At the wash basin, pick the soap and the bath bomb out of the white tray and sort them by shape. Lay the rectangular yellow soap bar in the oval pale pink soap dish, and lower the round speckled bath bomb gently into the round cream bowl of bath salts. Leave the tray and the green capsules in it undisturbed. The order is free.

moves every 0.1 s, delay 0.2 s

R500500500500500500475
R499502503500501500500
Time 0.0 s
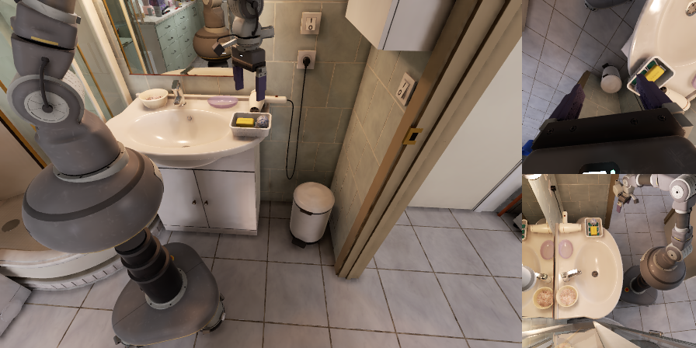C543 R491576427500600500435500576094e430471391

R498505507501503499500
R497512517501508498500
R495521528502513496500
R494529539503517494500
R492535547504520494500
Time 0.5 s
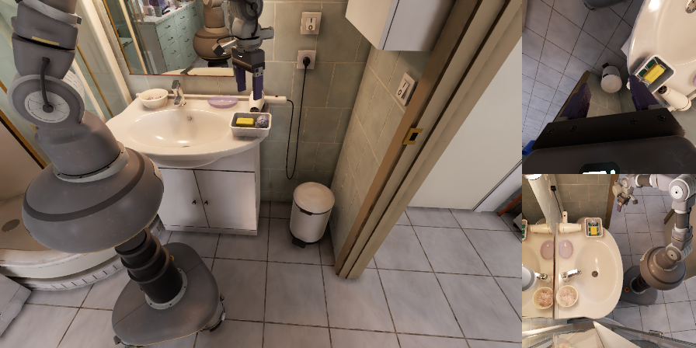C543 R491577428501600501437500578069e430471392

R492537550505522493500
R491538552506523493500
R491538552506523493500
R491538553507522493500
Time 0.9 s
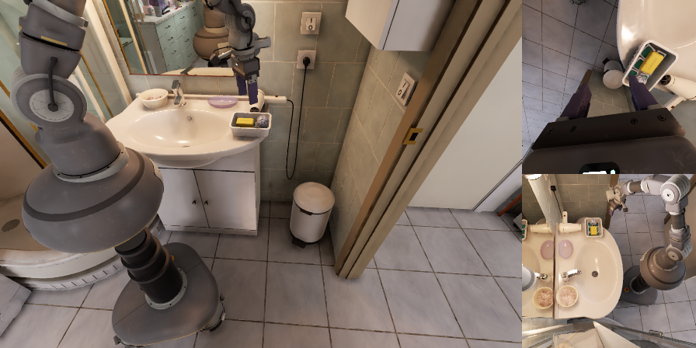C543 R489587441507600503454500589069e431476401

R491538552507522494500
R491539552508522494500
R492539551508522494500
R492540549508522494500
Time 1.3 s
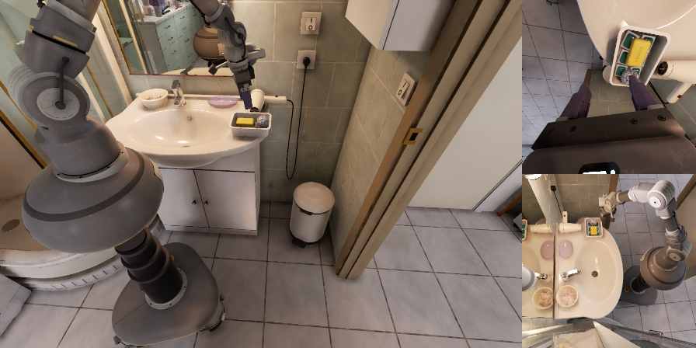C543 R486600458515599507477497597069e431483415

R493539542507518495500
R495536533506513496500
R497530521504508497500
R499521510
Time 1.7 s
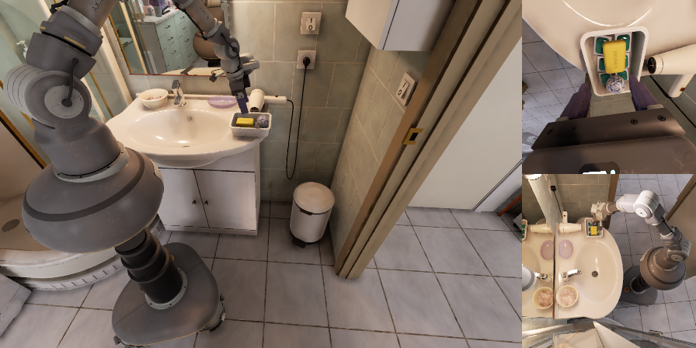C543 R484612473522597510500490599069e427493429

R499513504
hold
hold
hold
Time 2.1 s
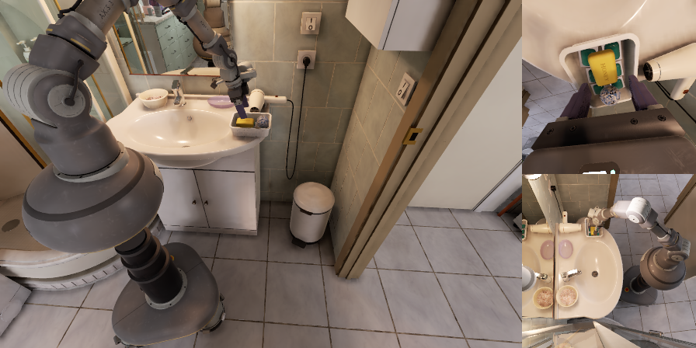C543 R483620479525596511507486599069e426500435

hold
R500504500
R499510499
R499519499
R499526499
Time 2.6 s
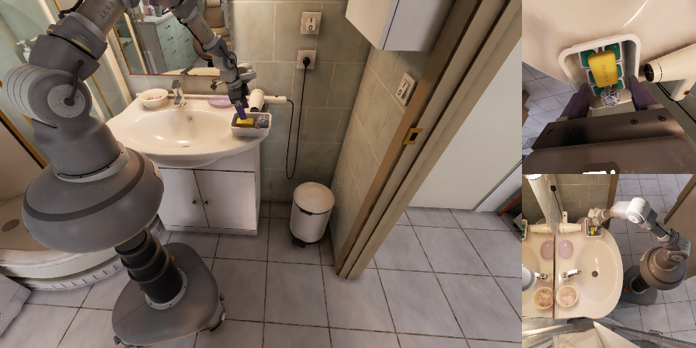C543 R483621479526596512507486599069e426500436

R500528499
R500526499
R500520499
R499514499500500500478
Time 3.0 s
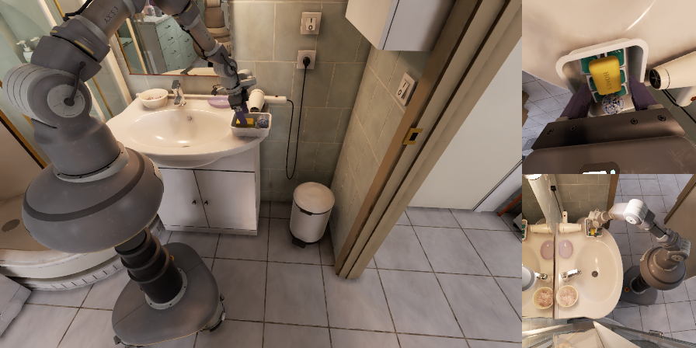C543 R483628478525596511507486599069e428505438

R499507500
R500502500
R500499500
hold
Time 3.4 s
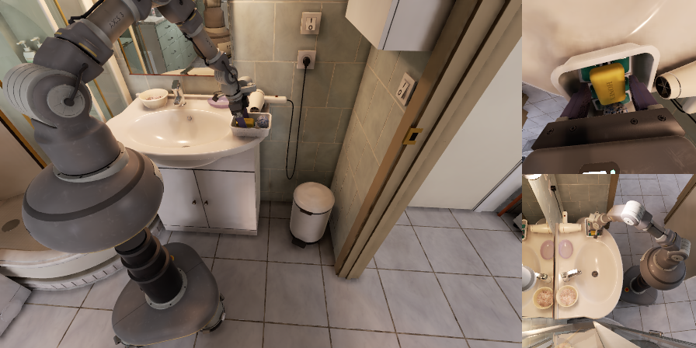C543 R483634478525596511507487599069e429509439

hold
hold
R500499500500500500490
hold
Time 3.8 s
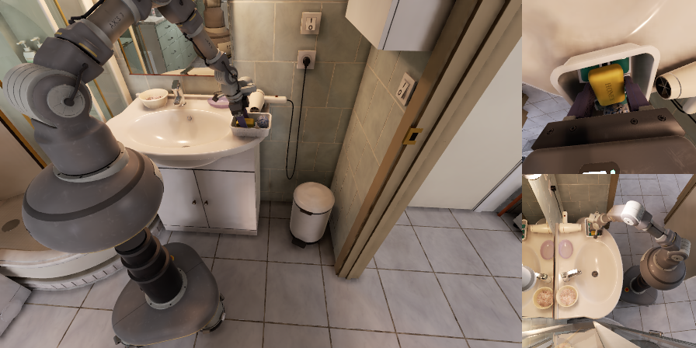C543 R483634478525596511507487599054e429509439

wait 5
R499493499
R499486500
R499471501
R497460506
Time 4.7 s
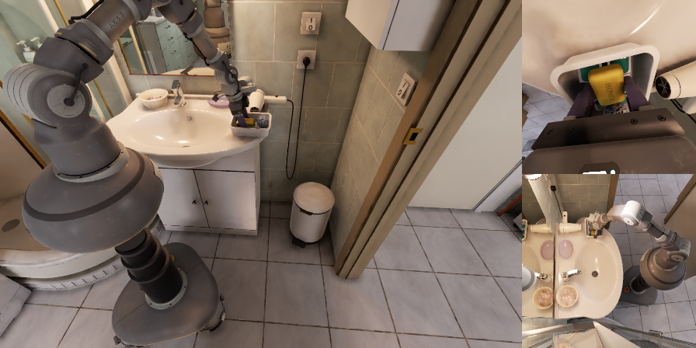C543 R483633478525596511507487599053e429509439

R489457519500499500500
R481461534
R473473549500498500500
R469485557500498500500
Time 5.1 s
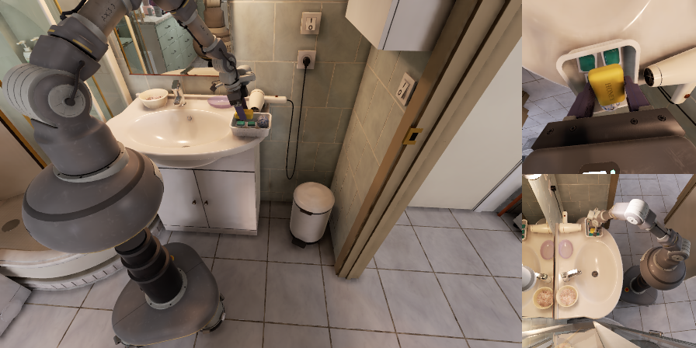C543 R481622481525596512506486599053e426502437

R467495560
R466501561500498500500
R466504562501498500500
R465506562501498500500
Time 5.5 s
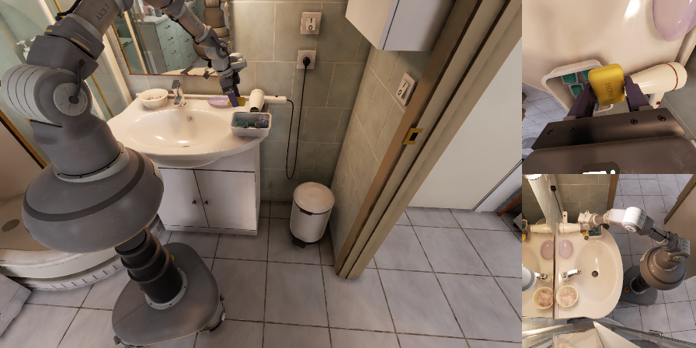C543 R472617498525596512504487599053e417504442

R466507562501498500500
R466508561501498500500
R468512558501498500500
R470516554501498500500
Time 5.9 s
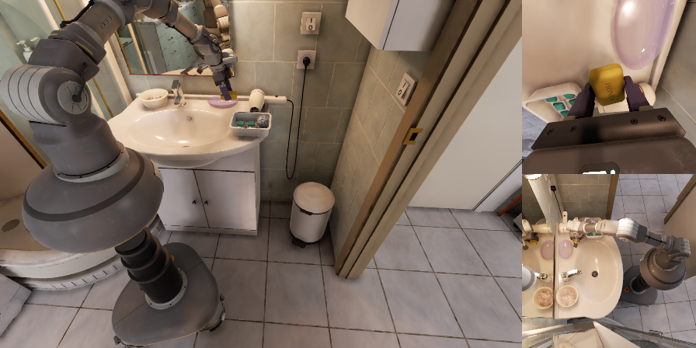C543 R461618518524596512503487599053e410514450

R476521542
R483524530
R491521516501499500500
R497516507
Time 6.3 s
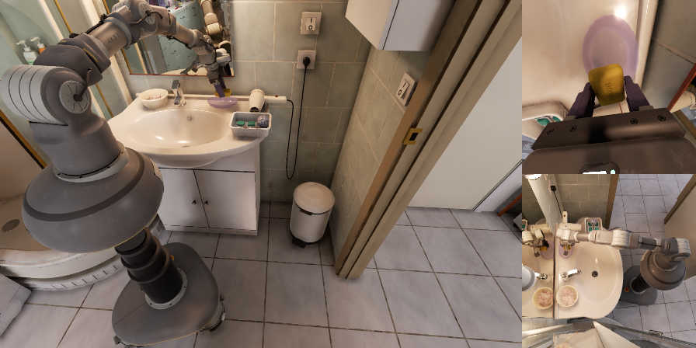C543 R452624534524596513501487599053e406531456

R500509502
hold
hold
hold
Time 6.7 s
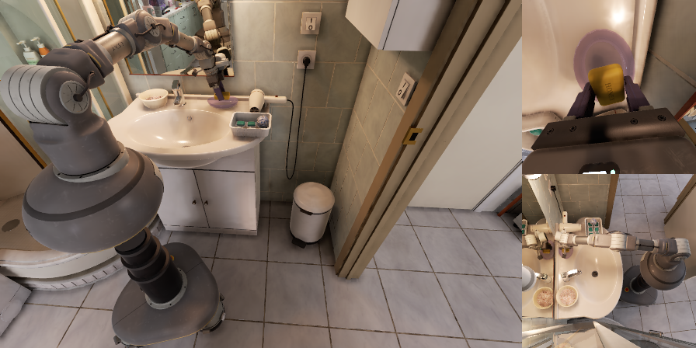C543 R451629537524596514500486599053e407539457

hold
R500506499
R500512499
R500519500
R500521500
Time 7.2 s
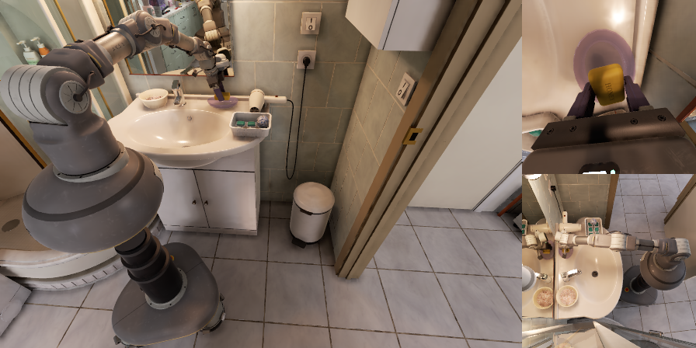C543 R451630537524596514500486599053e407540457

R499519501
R499516500
hold
R500505499500500500510
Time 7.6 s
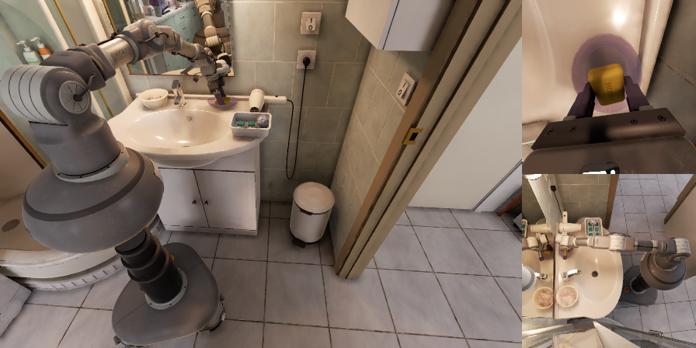C543 R451636537524596513500486599053e408545457

R500501500500500500508
hold
R500500500
hold
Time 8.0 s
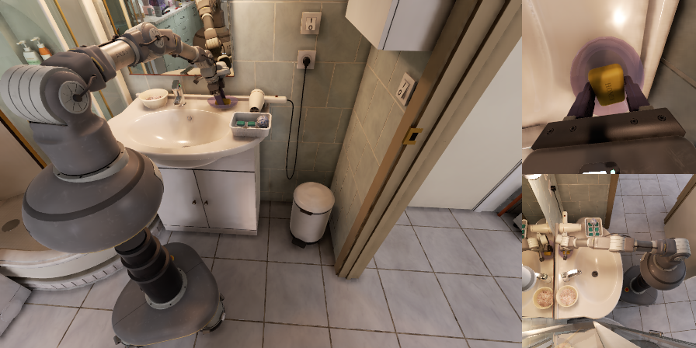C543 R450638537524596513500486599053e408547457

hold
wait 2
R500494499
R500486499
R501471499
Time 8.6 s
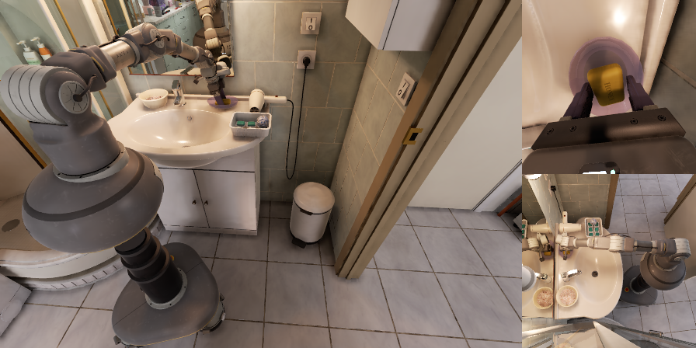C543 R450638537524596513500486599061e408547457

R503458496500500500510
R511451486499501501500
R521451474498501503500
R532461461497502505500
